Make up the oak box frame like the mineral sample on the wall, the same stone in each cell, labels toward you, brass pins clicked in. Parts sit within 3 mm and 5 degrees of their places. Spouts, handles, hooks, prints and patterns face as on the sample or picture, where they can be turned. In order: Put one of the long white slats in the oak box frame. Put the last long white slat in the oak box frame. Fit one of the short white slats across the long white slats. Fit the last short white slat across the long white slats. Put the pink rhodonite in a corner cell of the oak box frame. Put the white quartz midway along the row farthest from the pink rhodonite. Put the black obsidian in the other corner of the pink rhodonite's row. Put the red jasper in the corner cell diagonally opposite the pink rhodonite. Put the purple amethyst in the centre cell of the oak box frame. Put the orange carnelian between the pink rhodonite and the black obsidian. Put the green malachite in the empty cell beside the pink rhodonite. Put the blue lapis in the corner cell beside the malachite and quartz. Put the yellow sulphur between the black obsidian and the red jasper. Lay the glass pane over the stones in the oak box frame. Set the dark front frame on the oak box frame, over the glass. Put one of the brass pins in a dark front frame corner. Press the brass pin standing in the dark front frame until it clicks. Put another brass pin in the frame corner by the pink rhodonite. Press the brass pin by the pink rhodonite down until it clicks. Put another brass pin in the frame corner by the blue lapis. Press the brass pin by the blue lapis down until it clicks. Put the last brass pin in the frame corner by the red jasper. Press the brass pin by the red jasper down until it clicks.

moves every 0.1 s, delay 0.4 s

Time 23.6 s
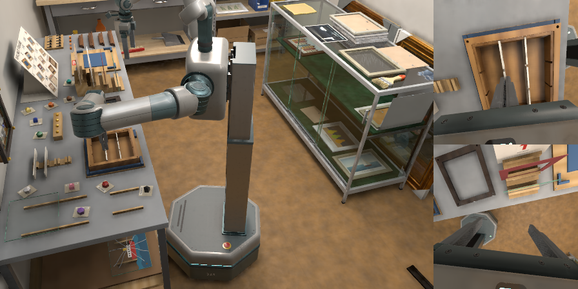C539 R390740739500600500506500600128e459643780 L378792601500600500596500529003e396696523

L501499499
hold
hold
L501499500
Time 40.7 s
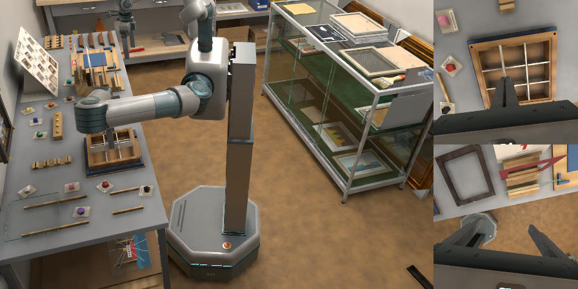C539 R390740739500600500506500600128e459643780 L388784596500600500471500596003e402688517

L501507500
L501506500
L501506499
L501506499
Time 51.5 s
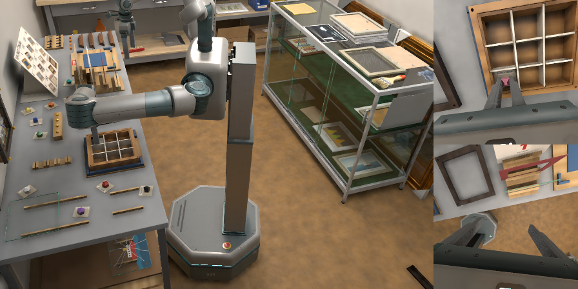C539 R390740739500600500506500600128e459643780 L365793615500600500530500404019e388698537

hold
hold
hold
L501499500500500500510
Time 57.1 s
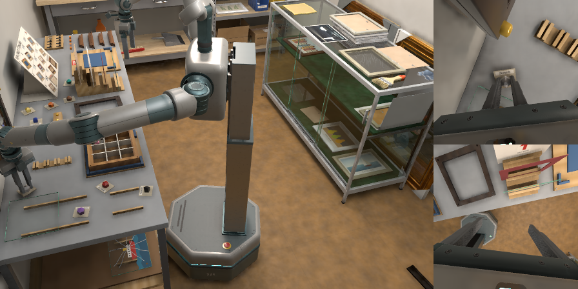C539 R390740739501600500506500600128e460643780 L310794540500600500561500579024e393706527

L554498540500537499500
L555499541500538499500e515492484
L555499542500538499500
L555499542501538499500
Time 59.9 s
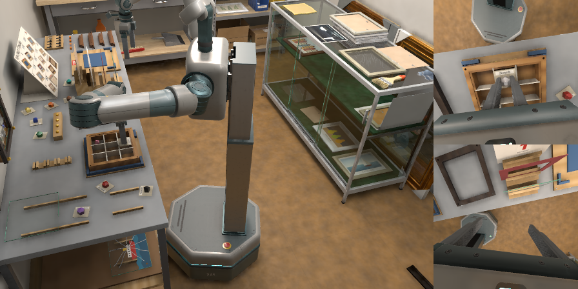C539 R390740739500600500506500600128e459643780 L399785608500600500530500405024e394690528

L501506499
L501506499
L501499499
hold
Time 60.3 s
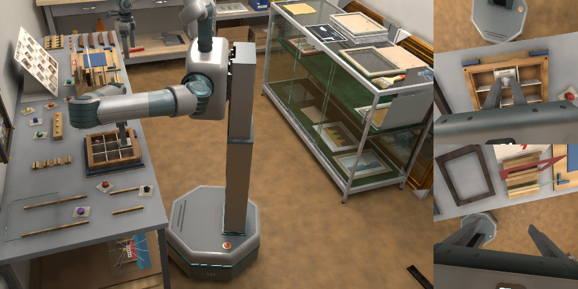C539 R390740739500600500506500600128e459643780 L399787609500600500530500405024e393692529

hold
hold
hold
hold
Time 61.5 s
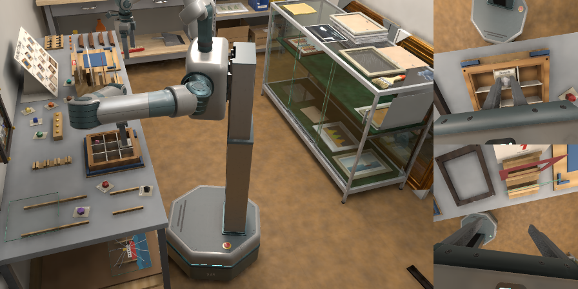C539 R390740739500600500506500600128e459643780 L399788609500600500530500405024e393692529

L502500499
hold
hold
L501495500
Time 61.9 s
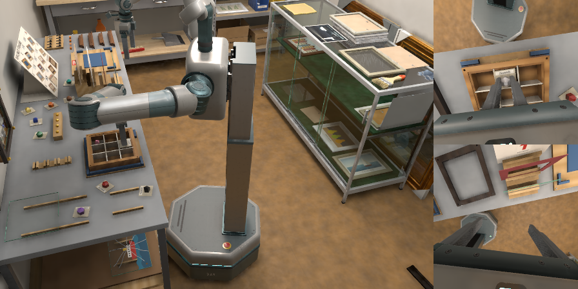C539 R390740739500600500506500600128e459643780 L399788609500600500530500405024e393693529

L501490500
L501490500
hold
hold
hold
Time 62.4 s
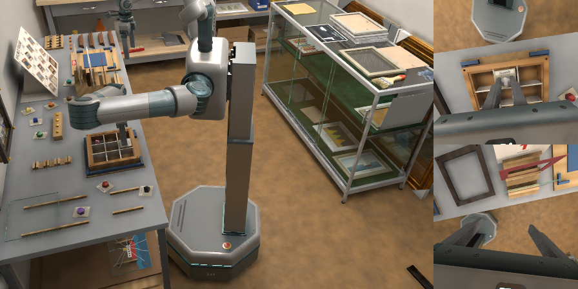C539 R390740739500600500506500600128e459643780 L399787609500600500530500405024e393692529

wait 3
L501499499
hold
hold
L501501498
L501503497
L502504497
L502505498
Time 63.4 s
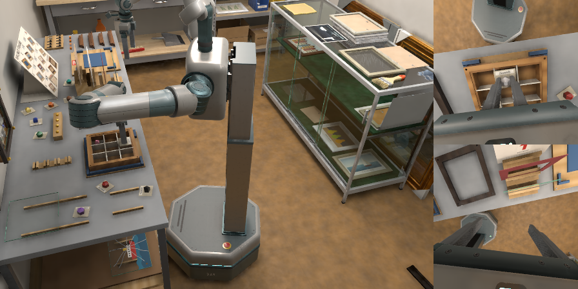C539 R390740739500600500506500600128e459643780 L399785608500600500530500405024e393691529

L501506499
L501506499
L501506499
L501506499
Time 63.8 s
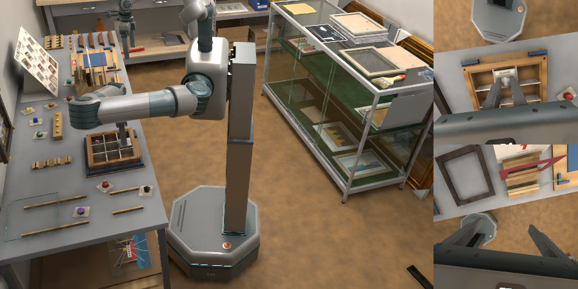C539 R390740739500600500506500600128e459643780 L399787608500600500530500405024e394692528

L501506500
L501506500
L501506500
L501506499
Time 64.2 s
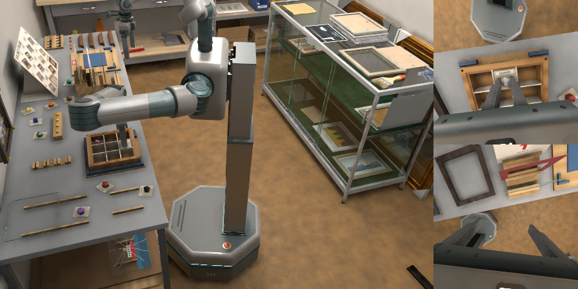C539 R390740739500600500506500600128e459643780 L399789608500600500530500405024e393693528

L501506499
L501506499
L501507499
L501507500
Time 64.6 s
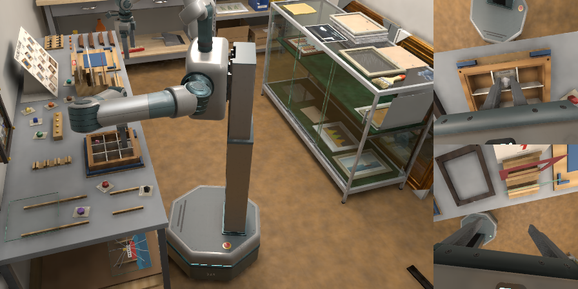C539 R390740739500600500506500600128e459643780 L399792608500600500530500405024e393695528

L501506500
L501505500
hold
L501499499
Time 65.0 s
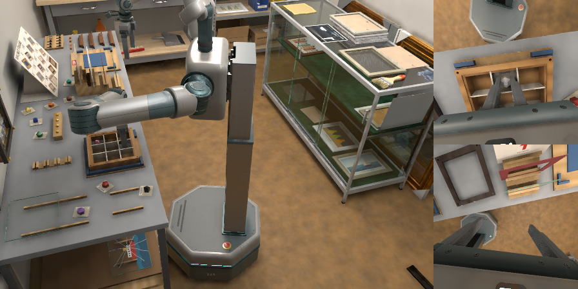C539 R390740739500600500506500600128e459643780 L399794608500600500530500405024e392697528

hold
hold
hold
hold
hold
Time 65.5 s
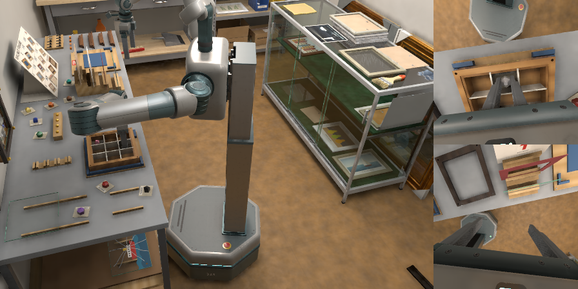C539 R390740739500600500506500600128e459643780 L399795608500600500530500405024e392699529

L501499500500500500510
L501499500501500500507
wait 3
L501493499
L501485499
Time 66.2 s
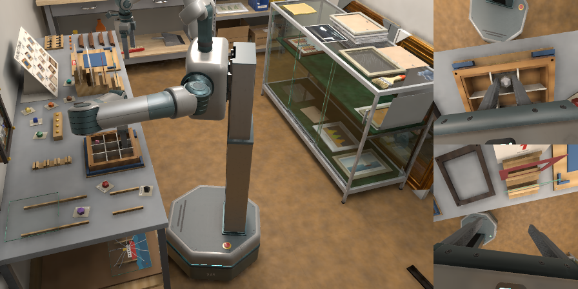C539 R390740739500600500506500600128e459643780 L399795608500600500530500405034e392699529

L501475499
L501470500
L501471500
L501477500
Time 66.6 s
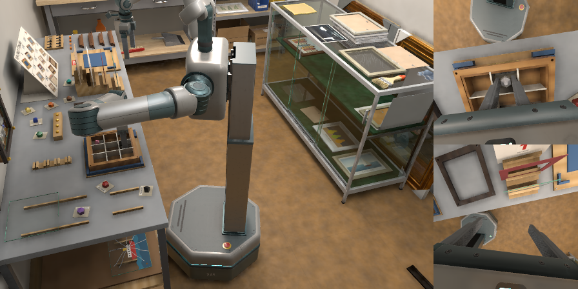C539 R390740739500600500506500600128e459643780 L399795608500600500530500405031e392698528

L501486499
L501493499
hold
hold
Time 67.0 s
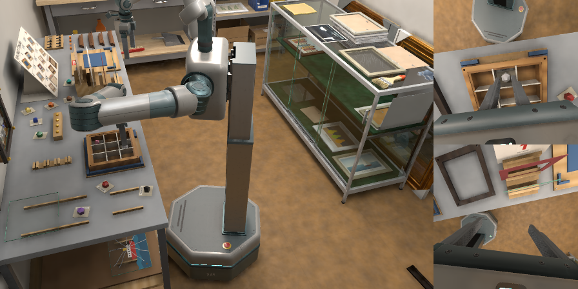C539 R390740739500600500506500600128e459643780 L399786608500600500530500405031e394692527

hold
B500499502
B501497509
B503493521
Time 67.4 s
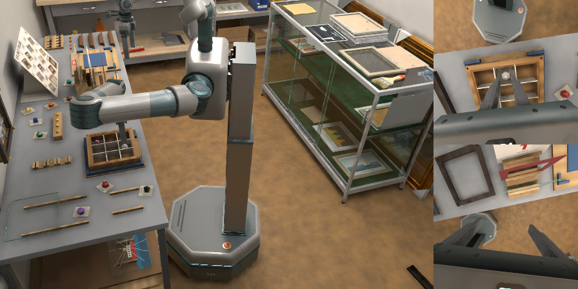C539 R390740739500600500506500600128e459643780 L399782608500600500530500405031e395690526

B504489533
B505485544
B507481554
B509478563
B509476569
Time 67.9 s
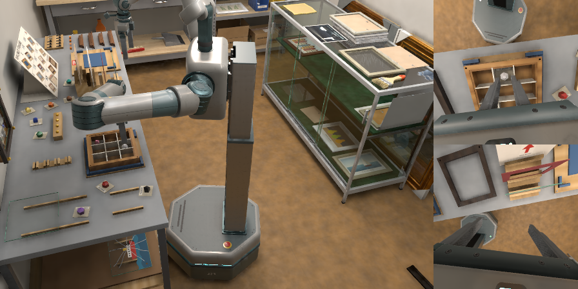C539 R387739737500600500503500600128e455643780 L400782606500600500533500406031e398690525

B510475574
B510475577
B511475577
B510475576
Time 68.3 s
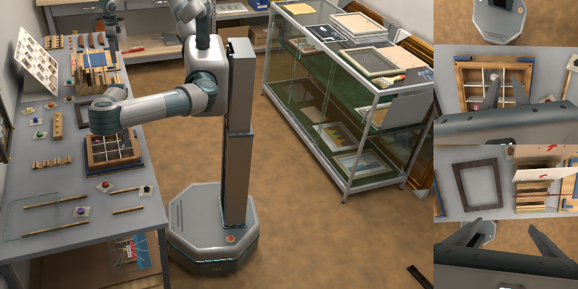C539 R371739725500600500487500599128e431643778 L404782598500600500547500412031e415690517

B510475573
B509477567
B508480559
B506483551
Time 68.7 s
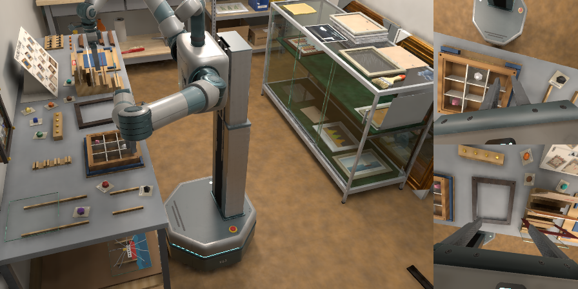C539 R351740704501600500465500594128e398643769 L412782587500600500566500425031e442690511

B505487541
B504490529
B502494516
hold
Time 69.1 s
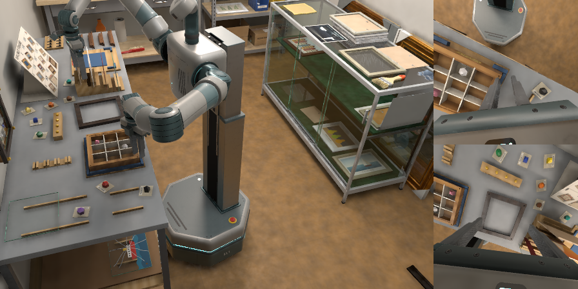C539 R338740682501600500447500585128e370643755 L421782580500600500580500440031e466690511

hold
hold
hold
hold
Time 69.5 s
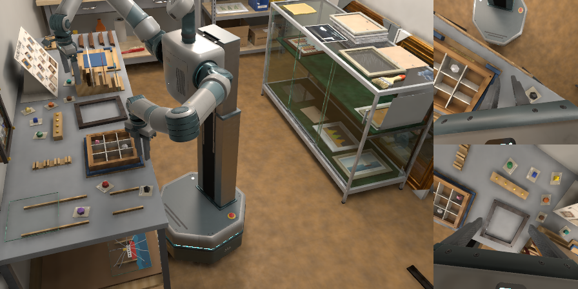C539 R333740670501600500439500579128e359643746 L426782576500600501585500448031e477690513

hold
hold
hold
L502499495500490500507
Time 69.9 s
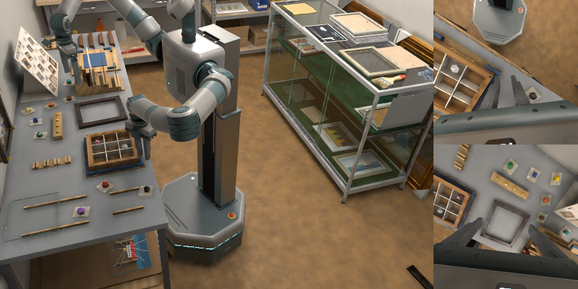C539 R334739670500600500439500579128e359643746 L427782577500600500585500448031e477690513

L503500488500479500500
L504500481500466500500
L506500477500458500500
L506500474500452500500e527502493
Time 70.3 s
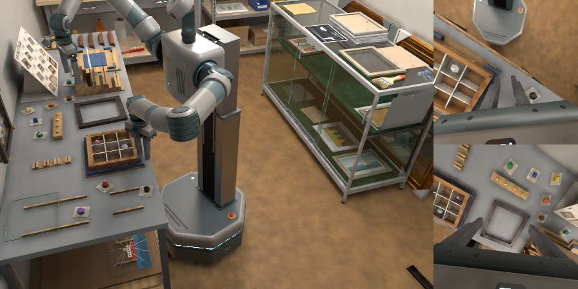C539 R333740670500600500439500579128e359643746 L426782577500600500585500448033e477690513

L506500473500450500500e527502494
L506500473500450500500e526502495
L506500473499451500500e523503496
L506500473499451500500e521504497
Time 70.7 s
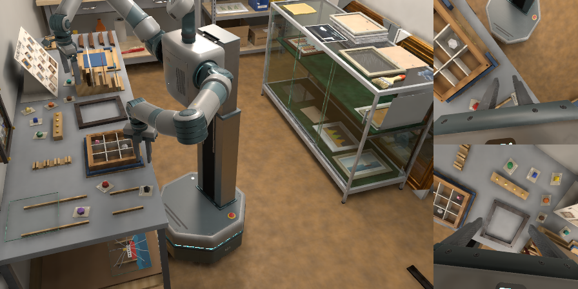C539 R333740670500600500439500579128e359643746 L428782570500600501599500488038e483691511

L506500473500450500500e521504498
L506500473500450500500e521503498
L506500473500450500500e521504498
L506500474500451500500e518503499
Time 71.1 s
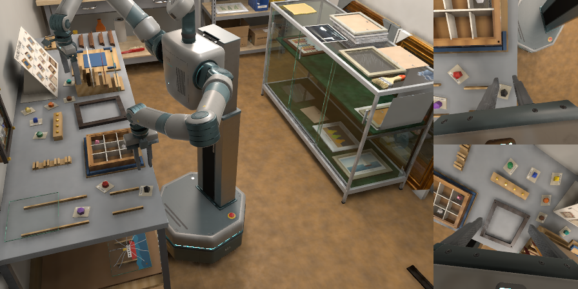C539 R334740670500600500439500579128e359643746 L429783560500600500588500548038e493692509

L505501475500454500500
L505503480500463500500
L504505486500474499500
L503504493499486499500
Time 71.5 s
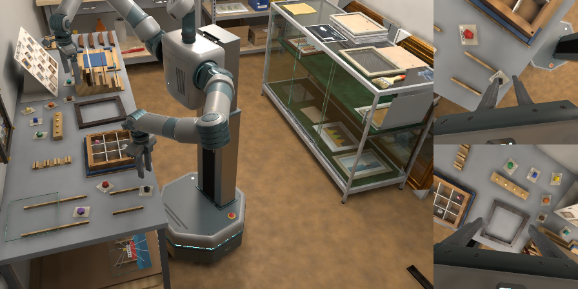C539 R334740670500600500439500579128e359643746 L431783550500600500544500590038e501693508

L501502497499494500500
hold
hold
L501499501
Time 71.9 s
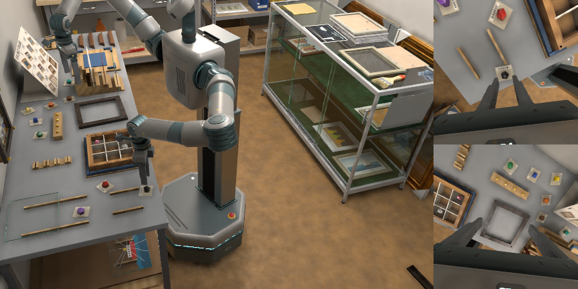C539 R334739670500600500439500579128e359643746 L433784543500600501502499600038e507695508

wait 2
L500509501
L500519502
L501527502500499500500
L501528501
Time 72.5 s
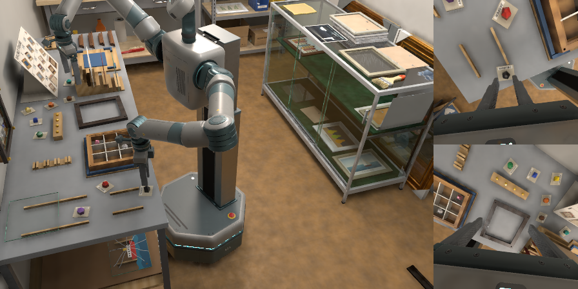C539 R334740670500600500439500579128e359643746 L433785543500600500499500600038e507695507

L501525500
L501521500500500500500e494507499
L501512501e494503500
L501505501
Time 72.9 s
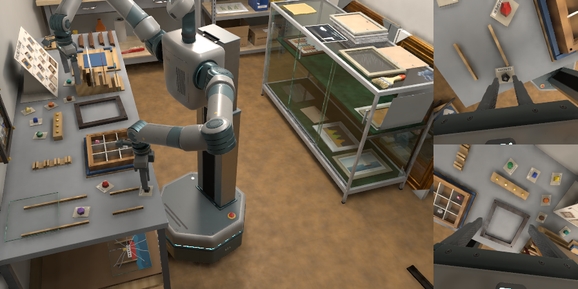C539 R333740670500600500439500579128e359643746 L432791543500600500499500600038e505698507

hold
hold
L501500501500500500462
hold
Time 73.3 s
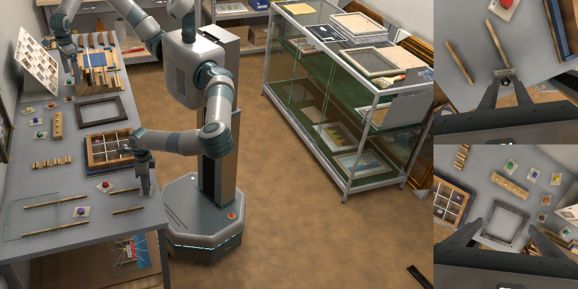C539 R334740670500600500439500579128e359643746 L433798543500600500499500600038e504701507

hold
hold
hold
hold
L500485500
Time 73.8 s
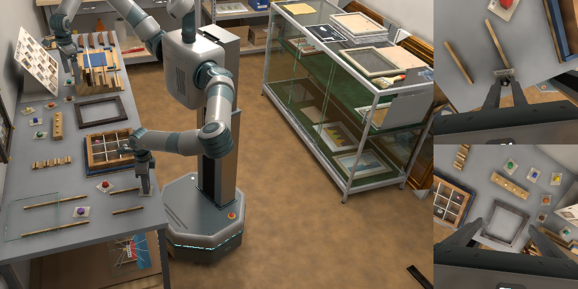C539 R334740670500600500439500579128e359643746 L433799543500600500499500600025e503701507

L500469501500501500500
L496452503500506500500
L492447507500513500500
L482461514500528500500e478477505
L472479521500542500500
L464494526500551500500
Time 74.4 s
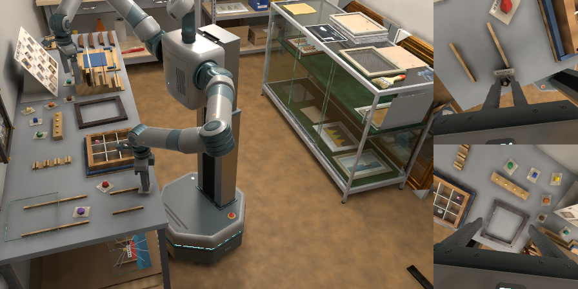C539 R333740670500600500439500579128e359643746 L432792543500600500500500600024e504699507

L462498527500553500500
L463500527500554500500e450498509
L464499528500554501500e452498511
L463499528500555501500e452499513
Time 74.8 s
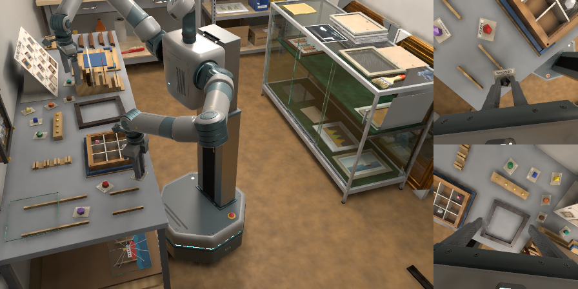C539 R334739670500600500439500579128e359643746 L425780548500600500536500593024e499692508

L463499527500555501500e454502514
L463499527500555501500e454504516
L463500526500554501500e456505517
L463499527501554501500e458505518
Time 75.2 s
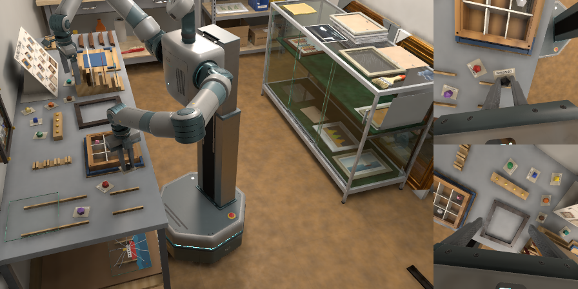C539 R333740670500600500439500579128e359643746 L411780558501600500586500551025e481690511

L464499527501554500500e459506519
L464499527500555500500e459507521
L464499527500555501500e461507522
L463499526500554501500e462509523
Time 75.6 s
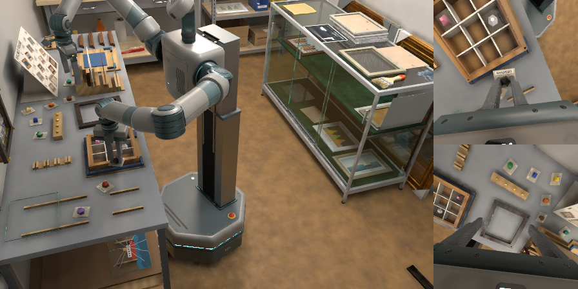C539 R333740670500600500439500579128e359643746 L398780567500600500599499486024e465691517

L466501525500551501500e466510522
L475510518500538501500e474512517
L486517511500524501500
L495515504
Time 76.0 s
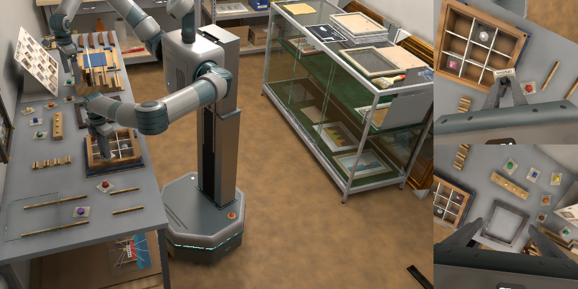C539 R333740670500600500439500579128e359643746 L384780577501600500568499427024e450693524

hold
L501501500
hold
L501499500
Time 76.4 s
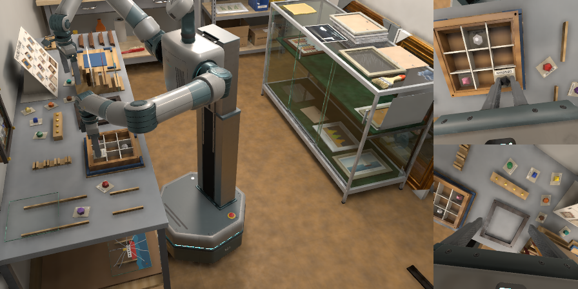C539 R333740670501600500439500579128e359643746 L375784583501600500531499405024e440696531

hold
hold
L502499499
hold
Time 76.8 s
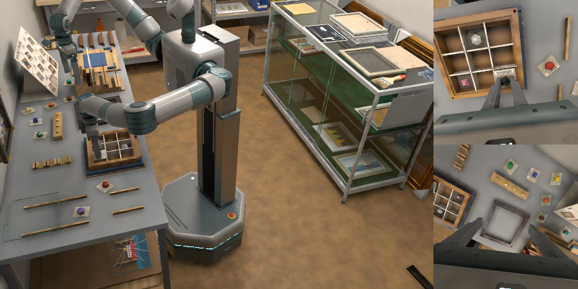C539 R333740670500600500439500579128e359643746 L375785584500600500529500404024e439698531

L502499499
hold
hold
L501500499
L501502498
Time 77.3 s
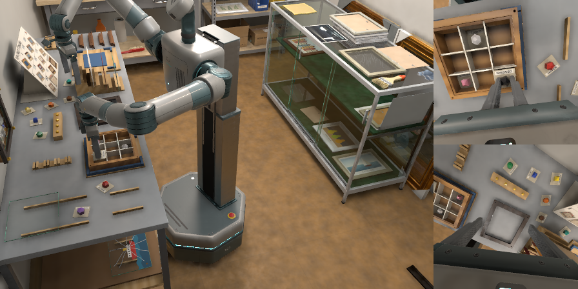C539 R333740670500600500439500579128e359643746 L375785583500600500530500404024e439698531

L500504498501499500500
L501505499
L501506500
L501506500
L501506500
L501506500
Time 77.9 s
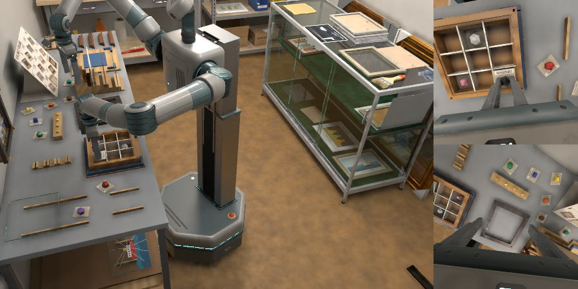C539 R333740670500600500439500579128e359643746 L375786583500600500530500405024e439698531

L502506500
L502506500
L502506500
L502506500
